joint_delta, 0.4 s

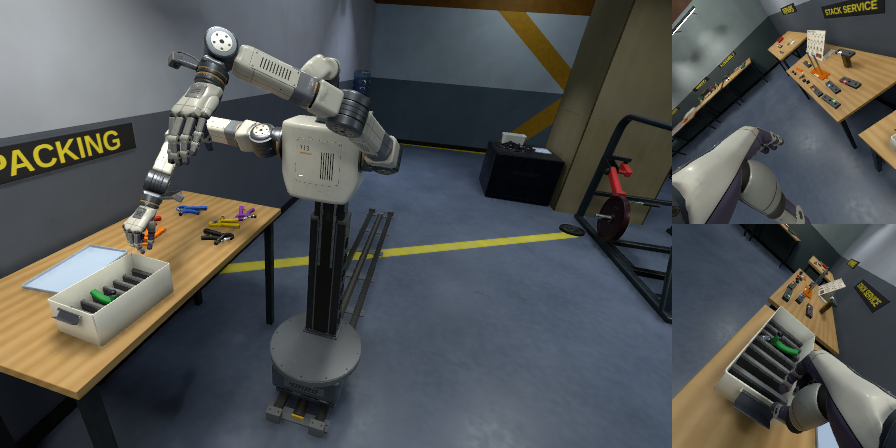R joints 57 98 -84 114 57 -31 39, 431 -488 148, 0 -1 -100, 100 -5 0, 5, tips 15 32 124, 15 61 125, 6 44 74, -10 40 66, -21 39 59. L joints 120 -10 -83 46 -101 91 -124, 613 -124 565, 0 0 -100, -100 0 0, 96, tips 15 12 123, 21 -106 124, 4 -106 125, -13 -107 122, -28 -104 102. Torso joints 749. Base. Camera 1227 345 767, -87 -21 -44, -27 96 7

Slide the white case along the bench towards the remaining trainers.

R496496494495493508504500t500500500i500500500m500500500r500500500l500500500 L500499500499500500499500
